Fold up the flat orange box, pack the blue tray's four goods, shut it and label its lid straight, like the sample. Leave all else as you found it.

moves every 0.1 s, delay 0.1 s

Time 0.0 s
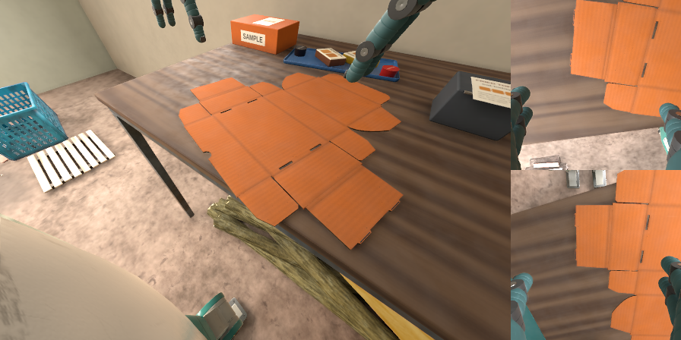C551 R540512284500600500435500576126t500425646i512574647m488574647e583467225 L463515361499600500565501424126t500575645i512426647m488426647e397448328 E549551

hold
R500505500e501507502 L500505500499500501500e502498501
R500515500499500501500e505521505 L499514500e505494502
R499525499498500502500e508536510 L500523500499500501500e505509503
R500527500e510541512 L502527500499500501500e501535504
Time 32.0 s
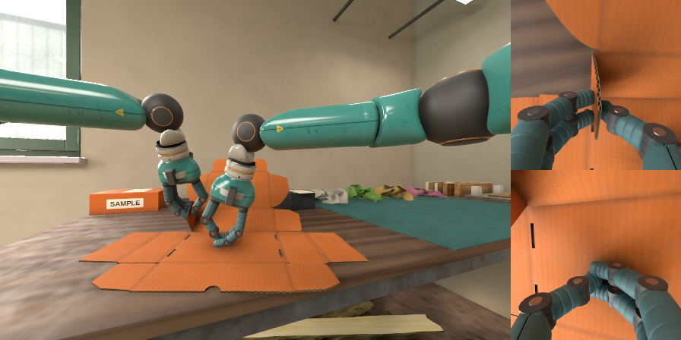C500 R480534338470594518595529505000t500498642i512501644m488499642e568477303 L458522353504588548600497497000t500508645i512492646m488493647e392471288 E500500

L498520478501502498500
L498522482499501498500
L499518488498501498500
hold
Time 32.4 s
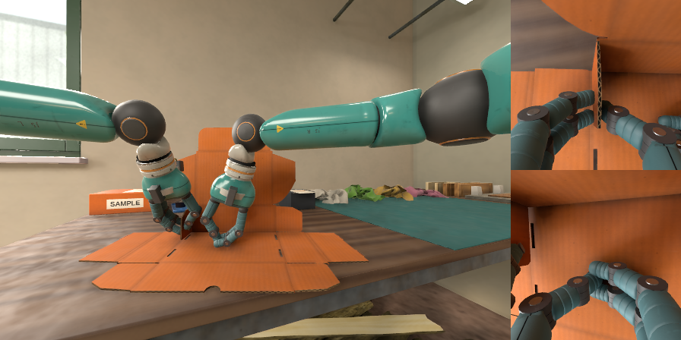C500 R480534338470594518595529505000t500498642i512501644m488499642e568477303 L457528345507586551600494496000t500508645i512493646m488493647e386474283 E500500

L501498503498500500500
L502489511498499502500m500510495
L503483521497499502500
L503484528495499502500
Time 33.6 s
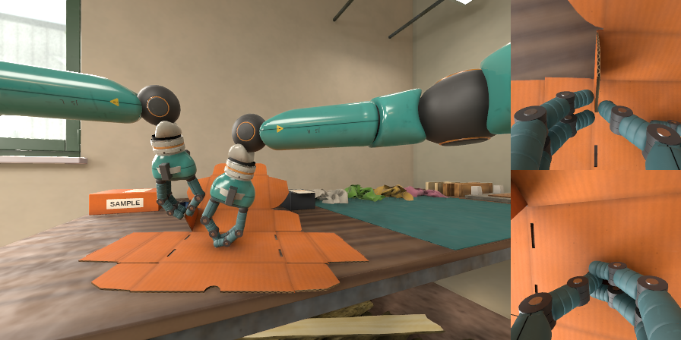C500 R480534338470594518595529505000t500498643i512501644m488499642e568477303 L456520347504592539600497497004t500511645i512489646m488491646e391469287 E500500

L485504465489502490500t500517501i500484500m500482501
L482504468487502488500
L481504469486503487500m500491501
L481505469486503487500t500503500m500496500
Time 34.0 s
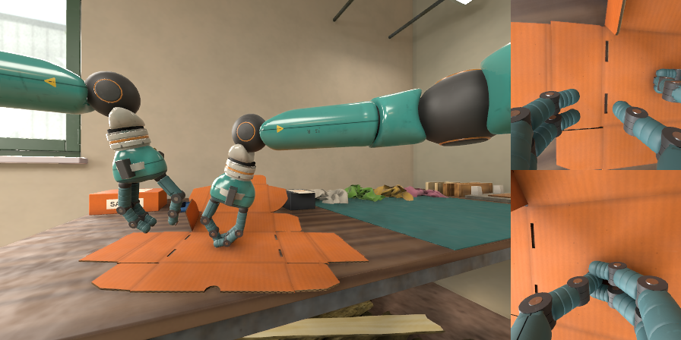C500 R480534338470594518595529505000t500498643i512501644m488499642e568477303 L450521331519595524598481496035t500527646i512474646m488475646e379468276 E500500

L481505468486503487500m500498500e479489468
L482506470487502488500
L486509477489502490500
L491514484492502493500
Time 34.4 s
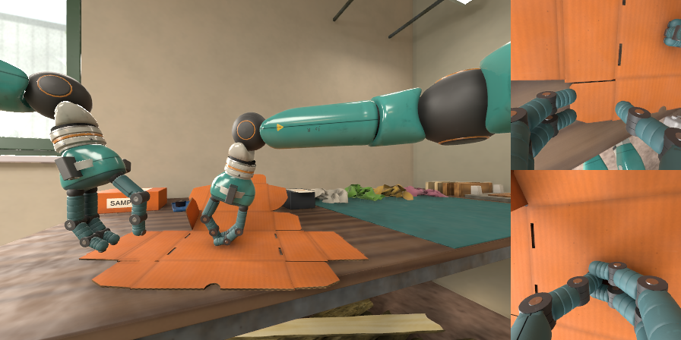C500 R480533338470594518595529505000t500498643i512501644m488499642e568476304 L443522316537593505593463498039t500529646i512472646m488473646e370463262 E500500

L496517492496501496500
L500516499
L501511502499500500500
hold
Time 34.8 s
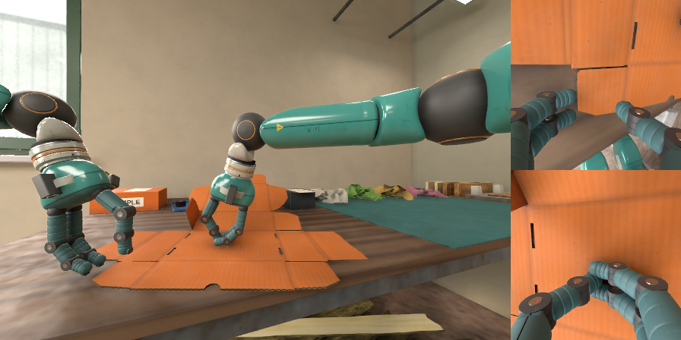C500 R480533338470594518595529505000t500498643i512501644m488499642e568476304 L441528313542591500591458498039t500529646i512472646m488472646e368464258 E500500

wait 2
L500502501
L500504501
L499505501
L499506502
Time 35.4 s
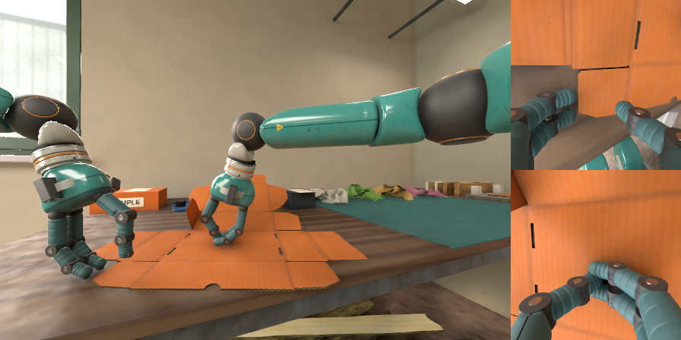C500 R480533338470594518595529505000t500498642i512501644m488499642e568476304 L442529313542591499591458499039t500529646i512472646m488472646e368465259 E500500

L499506502
L500501501
L500500501i500498501m500498501
hold
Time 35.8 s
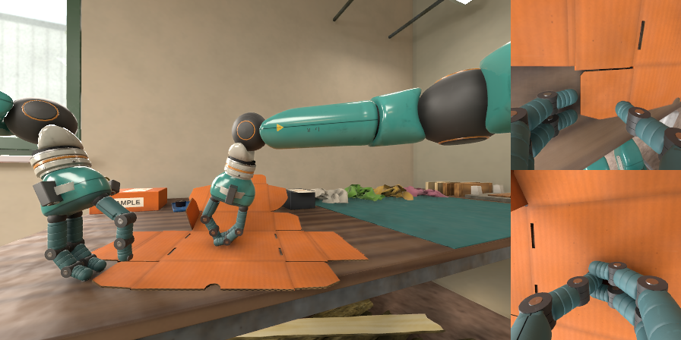C500 R480533338470594518595529505000t500498642i512501644m488499642e568476304 L441530313542591500591458499038t500529646i512474646m488474646e368465259 E500500

hold
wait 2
L503502503500499500500
L507502504500498499500
L509502504
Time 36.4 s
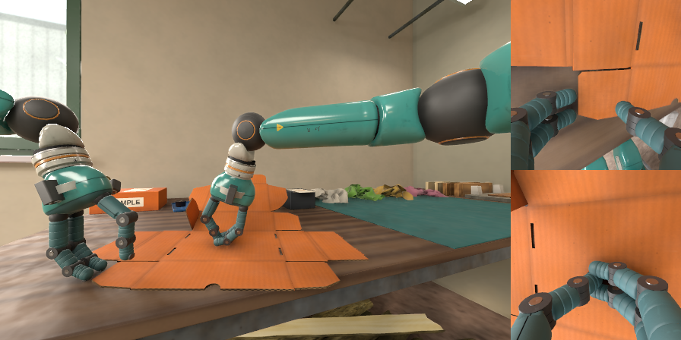C500 R480533338470594518595529505000t500498642i512501644m488499642e568476304 L442530313542591500591458500039t500529646i512472647m488472647e368466259 E500500

L509501502500499500500i500499500
L507498502500500503500
L507495502499500505500
L507492502499500508500
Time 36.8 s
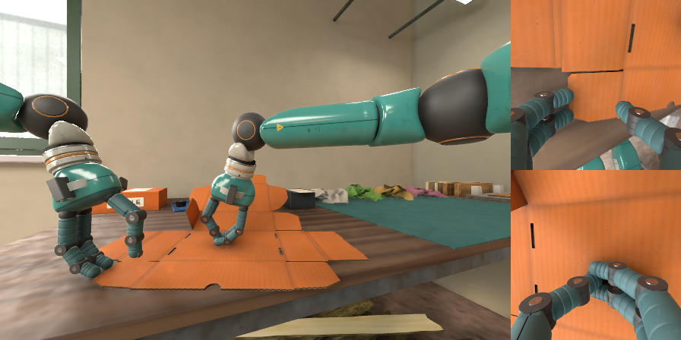C500 R481533338470594518596529505000t500498642i512501644m488499642e568476304 L445529313539592500592461501043t500529646i512469647m488469647e369466261 E500500

L508489501500501510500i500504500m500504499
L511488501500501512500m500505499
L513488502500500513500i500506499m500506499
L515489502500500513500i500507499m500508499
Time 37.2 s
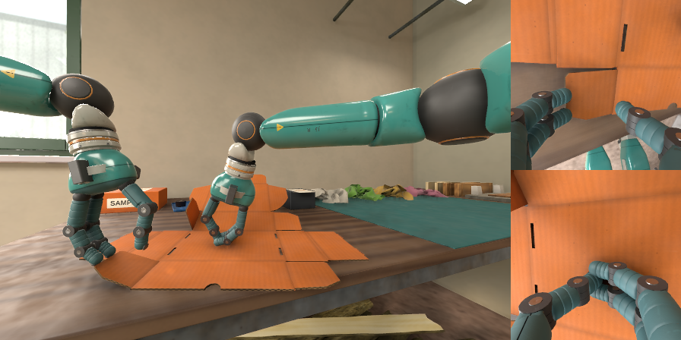C500 R481533338470594518596529505000t500498642i512501644m488499642e568476304 L448524313523597500597477501044t500529646i512467648m488467647e374466268 E500500

L516490502500500513500i500508499
L517493502500500512500i500509498m500509498
L516495502500500511500i500510498m500510498
L512499502500501506500m500511498
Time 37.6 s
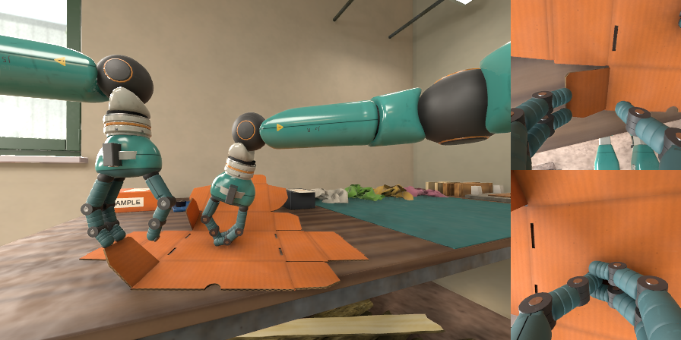C500 R481533338470594518596529505000t500498642i512501644m488499642e568476304 L452520313505600500600495501044t500529646i512468647m488468647e383465280 E500500

Li500510498m500511498
Li500511498m500511498
Li500511498m500511498
L502504502500500497500m500511499
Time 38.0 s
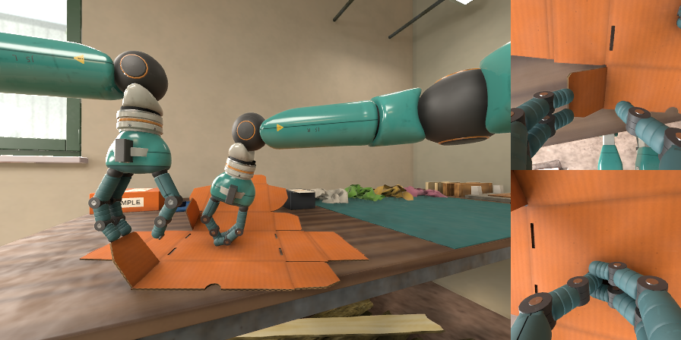C500 R481533338470594518596529505000t500498642i512501644m488499642e568476304 L454519313498600500600502501042t500529646i512470647m488470646e387465284 E500500

L495502502500500490500i500511499m500511499
L488500502499501483500m500511499
L483503502500501482500
L482507502500500485500i500505499m500505499
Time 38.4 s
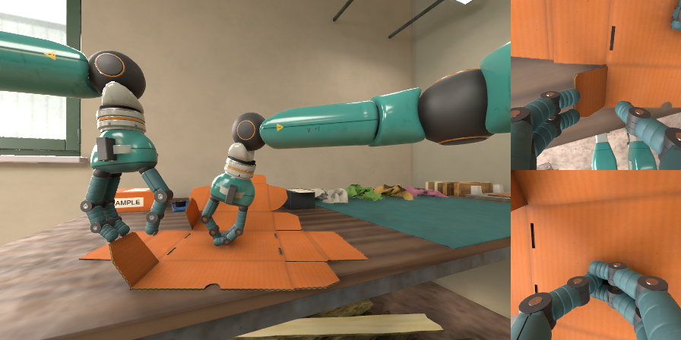C500 R480533338470594518595529505000t500498642i512501644m488499642e568476304 L451518313513599500599487501034t500529646i512478646m488478646e381465278 E500500

L481508501500500486500i500495501m500495501
L481510502500500486500i500492501m500492501
L483520502500500485500m500492501
L486529501500500485500
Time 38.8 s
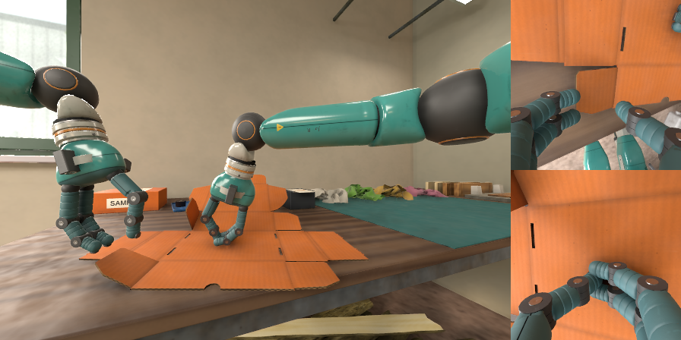C500 R480533338470594518595529505000t500498642i512501644m488499642e568476304 L443522313534594500594466500037t500529646i512475646m488475646e371464264 E500500

L494522501500499489500e493502487
L504510502500499493500e498502497
L513503502500500495500e502502505
L517501501499500496500
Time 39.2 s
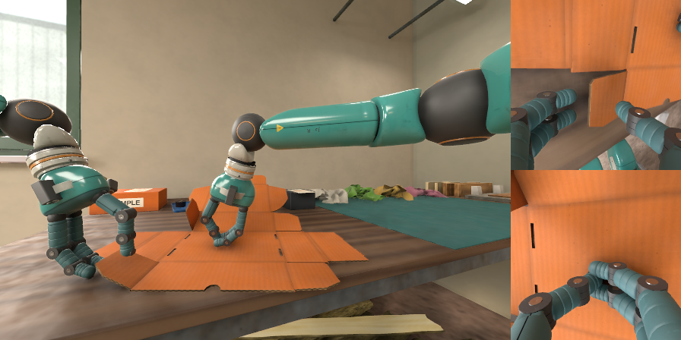C500 R480534338470594518595529505000t500498642i512501644m488499642e568476304 L443529313547588501588453501039t500529646i512473646m488472646e367465257 E500500

L519492501
L520486501
L520482501500500502500
L522482502500501503500
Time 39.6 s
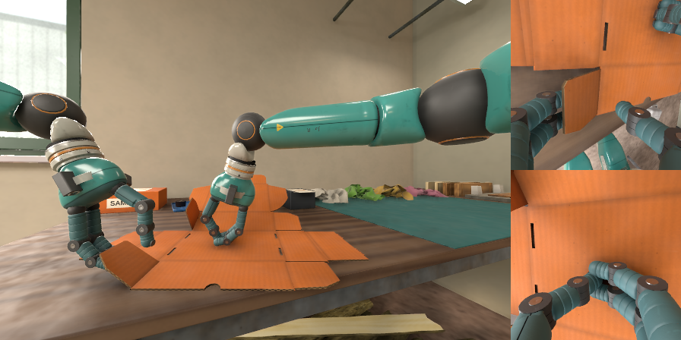C500 R480533338470594518595529505000t500498642i512501644m488499642e568476304 L451525313549587500587451501040t500529646i512472647m488472646e369466261 E500500

L525487502500501504500
L528493502500500505500
L528500502500500505500m500501500
L527506501500500504500
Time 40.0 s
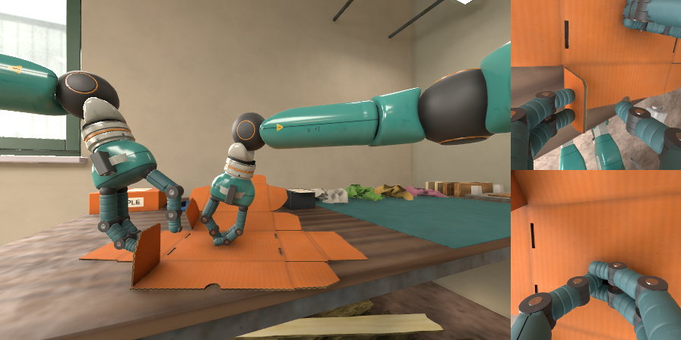C500 R480533338470594518596529505000t500498642i512501644m488499642e568476304 L462520314543590500590457500041t500529646i512471647m488471647e374467270 E500500

L524513501500500504500
L521518501499500504500m500502500
L515519501499500504500
L510518501500500504500
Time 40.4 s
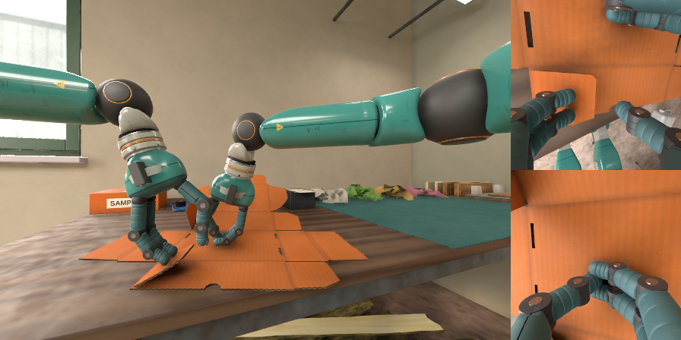C500 R480533338470594518595529505000t500498642i512501644m488499642e568476304 L471524313538592500592462500040t500529646i512472647m488471647e383471280 E500500

L505512502
L501507502500500501500
L501505502m500499501
L499501502m500498501
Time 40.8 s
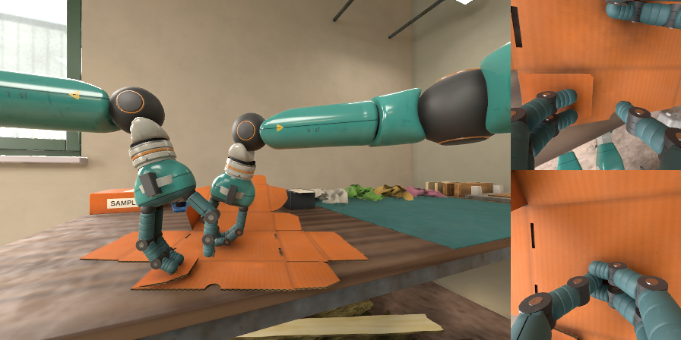C500 R481534338470594518596529505000t500498642i512501644m488499642e568476304 L474529314534594500594466500038t500529646i512473646m488474646e386473283 E500500

L494492502
L488484502i500499501m500498501e492486492
L482482502500500500500
L480487502500500502500m500498500
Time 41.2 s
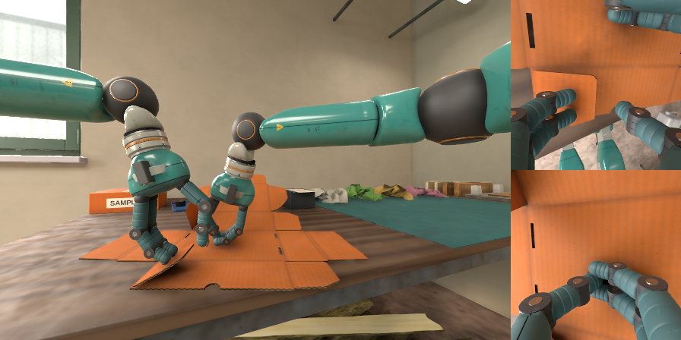C500 R480533338470594518595529505000t500498642i512501644m488499642e568476304 L470523314534594500594466500040t500529646i512472647m488472647e384470282 E500500

L481493502500500504500m500499500
L484498502499500506500t500495500i500505500m500505500
L489501502499500508500i500506500
L493503502500500509500t500495500i500506500m500506500
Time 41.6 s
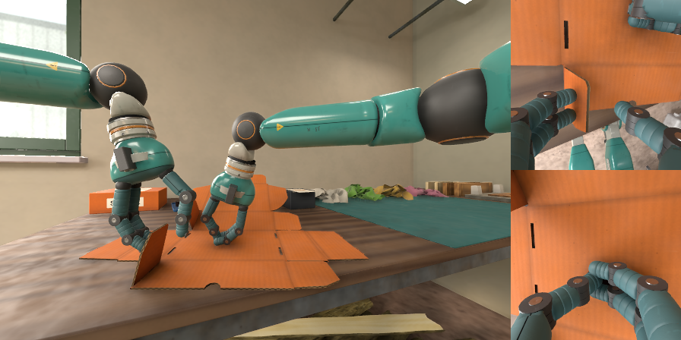C500 R480533338470594518595529505000t500498642i512501644m488499642e568476304 L463520314529596500596471500038t500528646i512473647m488472647e381466278 E500500

L496504501500500509500t500495500i500506500m500506500
L498503501500500509500t500495500i500506500m500506500
L498503502500500509500t500495500i500506500m500506500
L498502503500500508500t500495500i500506500m500506500
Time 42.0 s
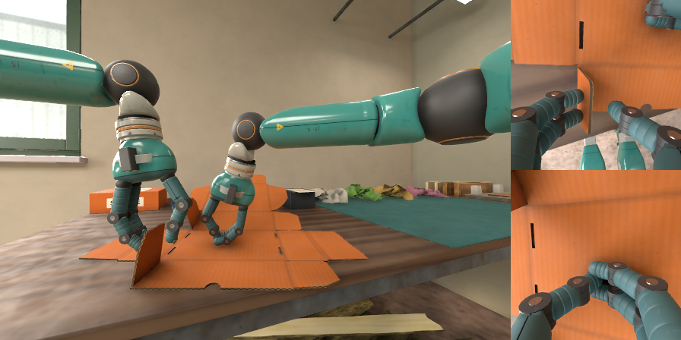C500 R480533338470594518595529505000t500498642i512501644m488499642e568476304 L461521313514599500599486500023t500520646i512481647m488480647e384466282 E500500

L498502502500500507500t500495500i500506500m500506500
L498502501500500506500t500495500i500506500m500506500
L497502501500500505500t500495500i500507499m500507499
L497502502499500503500t500495500i500507499m500507499
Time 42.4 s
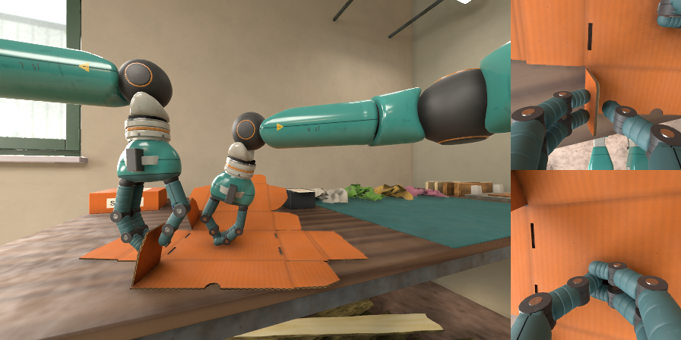C500 R480533338470594518595529505000t500498642i512501644m488499642e568476304 L460522313504600500600496501010t500514646i512487647m488487647e388465285 E500500

L498503502499500502500t500495500i500506500m500506500
L498504501500500502500t500495500i500505500m500505500
Lt500499500i500501500m500501500
Lt500494497i500503498m500503498
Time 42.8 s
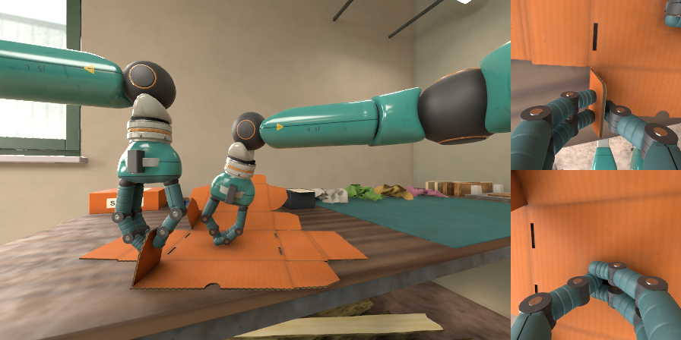C500 R480533338470594518595529505000t500498642i512501644m488499642e568476304 L459522313501600500600499501000t500511646i512493647m488493647e389465286 E500500

Lt500489494i500507496m500507496
Lt500487493i500509495m500509495
Lt500488494i500509496
Lm500509496
L500501503
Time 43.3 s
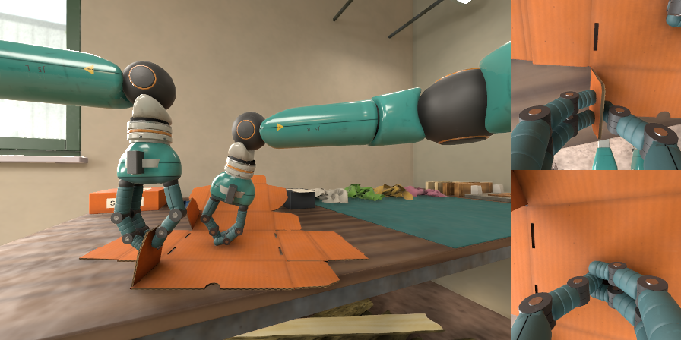C500 R480533338470594518595529505000t500498642i512501644m488499642e568476304 L459523313500600500600500501000t500509645i512493646m488493646e389465286 E500500

L499499508500500500500
L497496515501500500500
L496496522502500500500
L497497528503500500500
